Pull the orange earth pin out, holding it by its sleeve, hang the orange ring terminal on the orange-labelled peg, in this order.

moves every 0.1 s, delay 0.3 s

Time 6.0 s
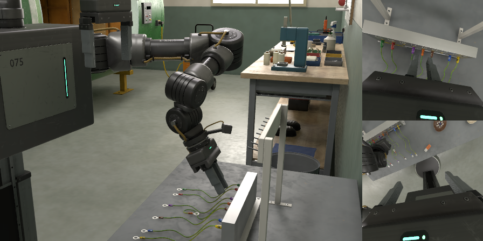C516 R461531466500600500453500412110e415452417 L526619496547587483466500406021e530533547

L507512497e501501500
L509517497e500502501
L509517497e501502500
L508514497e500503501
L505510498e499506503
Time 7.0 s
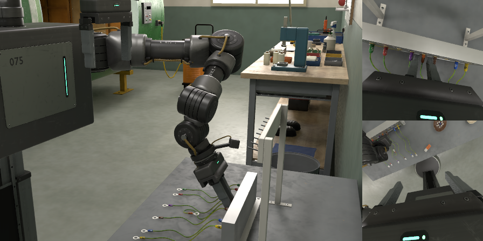C516 R461531466500600500453500412110e415452416 L531628494547587483466500406021e530535548

hold
hold
hold
hold
hold
hold
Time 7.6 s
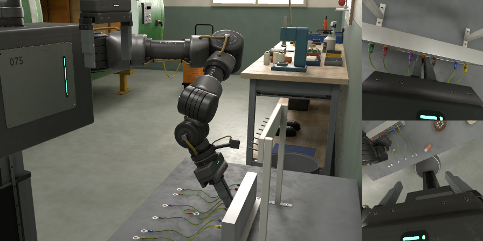C516 R461531466500600500453500412110e415452416 L531629494547587483466500406007e530535548

hold
L497500501
L494500502
L490500504
L486500505
L486500506
L489499504
L493494500
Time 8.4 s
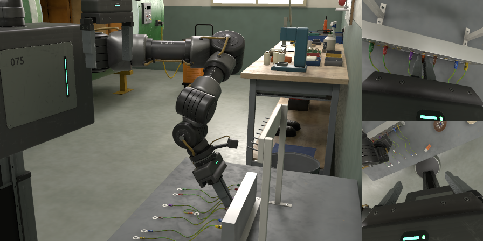C516 R462531466500600500453500412110e415452416 L530629494547586483466500406006e530535547

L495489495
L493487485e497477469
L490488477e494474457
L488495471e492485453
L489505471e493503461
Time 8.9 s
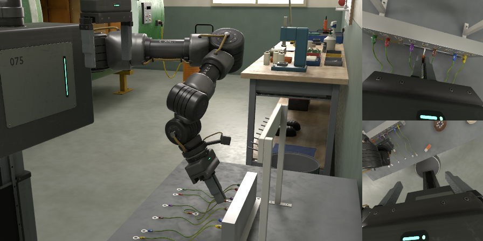C516 R461531466500600500453500412110e415452416 L525625494547587483466499406006e530531540

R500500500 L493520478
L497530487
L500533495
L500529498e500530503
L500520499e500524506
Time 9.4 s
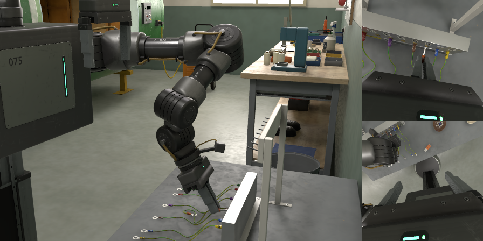C516 R461531466500600500453500412110e415452416 L521629482547587484466500406006e527530525

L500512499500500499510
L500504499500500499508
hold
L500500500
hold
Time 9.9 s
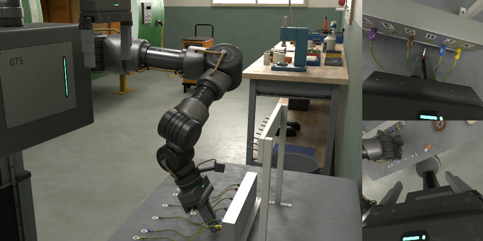C516 R461531466500600500453500412110e415452416 L521640481547587484466500406006e527543525

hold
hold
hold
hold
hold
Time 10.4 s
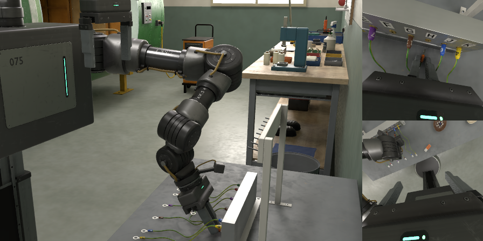C516 R461531466500600500453500412110e415452416 L521640481547586483466500406014e527543524

hold
L499494501500500501500
L497487501501501502500
L494476502502503504500
L490470504504504506500
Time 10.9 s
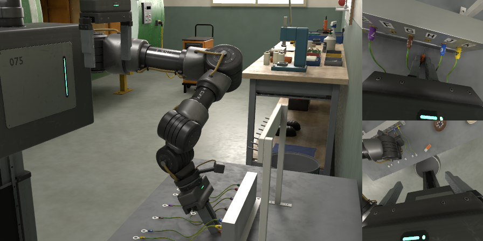C516 R461531466500600500453500412110e415452416 L521639481547587483466500406014e527543524

L488470509506506509500
L486476514508508512500
L485486520508510514500
L486495524509510515500
L486503527510510516500e503496529
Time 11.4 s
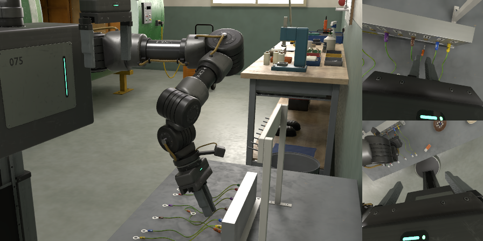C516 R461531466500600500453500412110e415452416 L516627484535593487458503409014e528531530

L486506527509510516500e502498526
L485508528509511516500e502503526
L486508528509511515500e501504520
L487508527509510514500e501506516
L489506523508508512500e501504511
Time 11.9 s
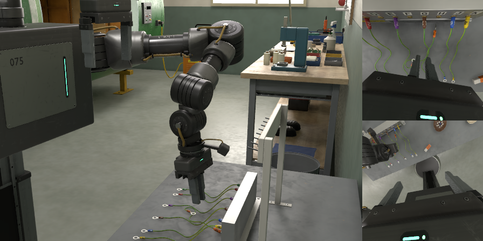C516 R461531466500600500453500412110e415452416 L509627497508600498442503419014e530528545

L492505517506505509500
L495503511504503505500
hold
hold
hold
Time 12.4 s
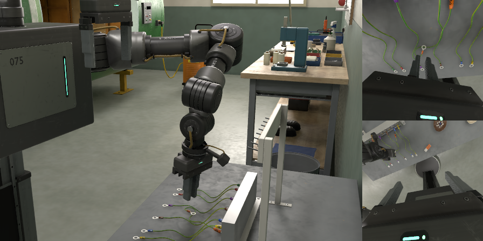C516 R461531466500600500453500412110e415452416 L504630507490599509432500427014e530531550

L499505501500501500497
L499510502500501500497
L498516502500501500500
L498519502500501500500
L498520502500501500500
L499516501500501500500
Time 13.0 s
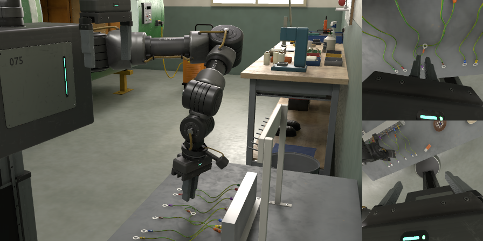C516 R461531466500600500453500412110e415452416 L503633508490599510431500428011e530533549

L500510501
L500506500
hold
hold
hold
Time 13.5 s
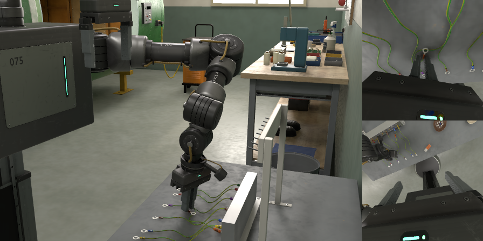C516 R461531466500600500453500412110e415452416 L503640509490599510430500429011e530539549

L500500500500500500489
hold
hold
hold
hold
hold
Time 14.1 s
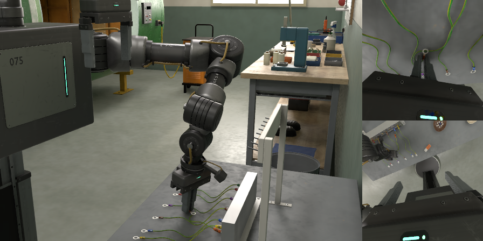C516 R461531466500600500453500412110e415452416 L503641509490599510430500429005e530539549

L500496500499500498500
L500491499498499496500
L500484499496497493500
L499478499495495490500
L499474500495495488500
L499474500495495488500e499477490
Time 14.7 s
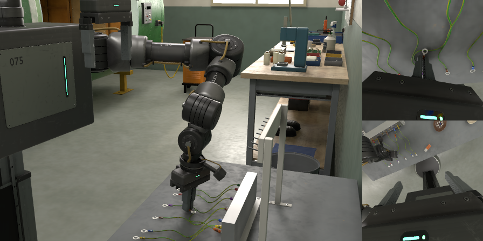C516 R461531466500600500453500412110e415452416 L503639509493599508431501428004e530537550

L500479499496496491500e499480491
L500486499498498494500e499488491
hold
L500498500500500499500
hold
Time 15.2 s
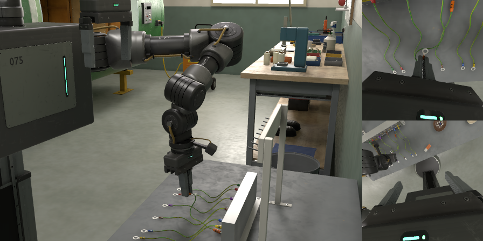C516 R461531466500600500453500412110e415452416 L503627509511599500438507422004e530528548

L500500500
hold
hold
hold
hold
